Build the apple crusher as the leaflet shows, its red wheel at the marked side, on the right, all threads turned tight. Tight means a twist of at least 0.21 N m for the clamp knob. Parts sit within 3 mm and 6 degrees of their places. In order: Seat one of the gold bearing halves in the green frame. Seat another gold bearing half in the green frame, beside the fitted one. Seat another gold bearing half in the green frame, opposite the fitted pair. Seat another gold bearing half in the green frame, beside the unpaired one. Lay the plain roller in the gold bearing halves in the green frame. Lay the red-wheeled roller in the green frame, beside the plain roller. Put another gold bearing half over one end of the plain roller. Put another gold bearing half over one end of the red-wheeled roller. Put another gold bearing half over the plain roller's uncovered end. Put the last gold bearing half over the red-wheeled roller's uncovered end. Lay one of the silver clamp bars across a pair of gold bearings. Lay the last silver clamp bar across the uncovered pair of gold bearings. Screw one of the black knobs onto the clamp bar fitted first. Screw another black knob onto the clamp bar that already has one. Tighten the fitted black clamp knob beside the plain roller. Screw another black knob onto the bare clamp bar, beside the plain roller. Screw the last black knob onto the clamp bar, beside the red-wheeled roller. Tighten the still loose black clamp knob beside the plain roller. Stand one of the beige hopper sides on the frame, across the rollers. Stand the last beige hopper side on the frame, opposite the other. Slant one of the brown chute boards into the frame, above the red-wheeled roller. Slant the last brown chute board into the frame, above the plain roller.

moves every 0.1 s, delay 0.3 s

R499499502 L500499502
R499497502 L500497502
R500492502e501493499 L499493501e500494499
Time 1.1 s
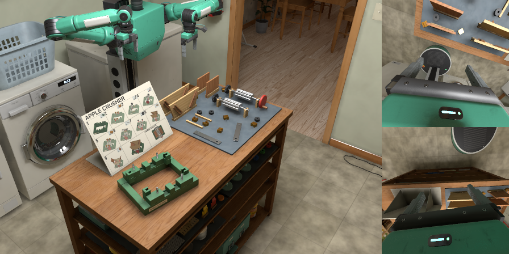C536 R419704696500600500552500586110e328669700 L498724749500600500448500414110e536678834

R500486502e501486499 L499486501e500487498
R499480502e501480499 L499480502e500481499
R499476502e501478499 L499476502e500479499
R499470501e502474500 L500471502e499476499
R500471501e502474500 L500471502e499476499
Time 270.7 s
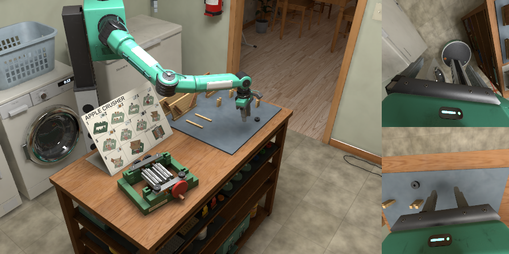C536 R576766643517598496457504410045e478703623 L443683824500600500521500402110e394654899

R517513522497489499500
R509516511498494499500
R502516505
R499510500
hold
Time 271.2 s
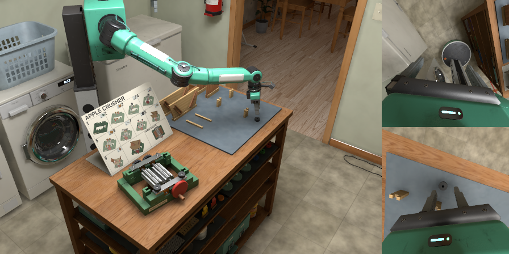C536 R590771660520598496485499401045e489703642 L443684824500600500521500402110e394654899

hold
R499499500
hold
hold
hold
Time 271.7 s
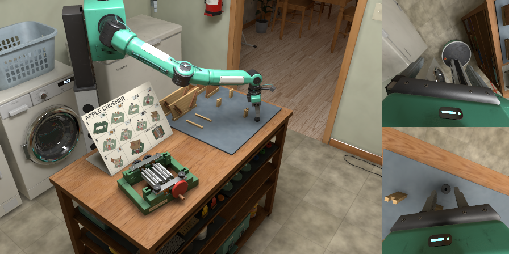C536 R591774661520598496486499401045e490704643 L443683824500600500522500402110e394654899

hold
R498499499
R498499498
hold
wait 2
R497507500
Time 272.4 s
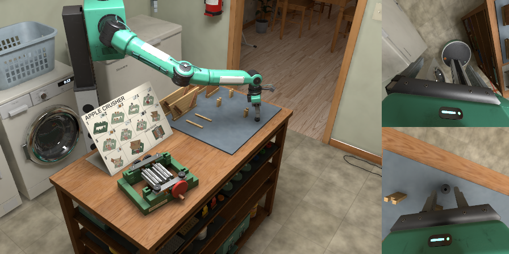C536 R591774660520598496486499401045e489704643 L443683824500600500521500402110e394654899

R496515499500499499500
R497519499
R499515499
R498508501
R498502501
hold
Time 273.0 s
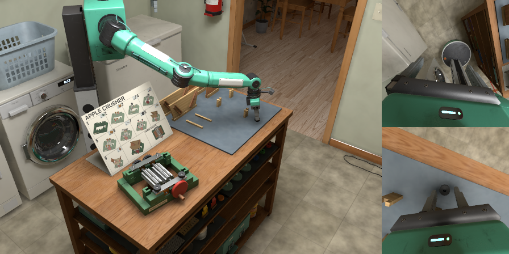C536 R590781660521598496486499401045e489707645 L443683824500600500521500402110e394654899

R499499499500500500473
hold
hold
R498498500
hold
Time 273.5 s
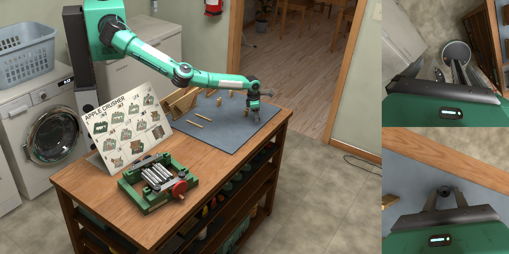C536 R590782660521598496487499401029e489707646 L443683824500600500521500402110e394654899

hold
hold
R497490499
R495481497500499500500
R488477492500496501500
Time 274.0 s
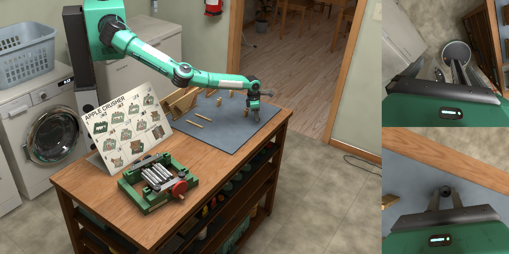C536 R590782660521598496487499401029e489707645 L443683824500600500521500402110e394654899

R479481485500492502500
R468486476499488502500
R459490469499484502500
R452491464499481503500
R450491462499480504500
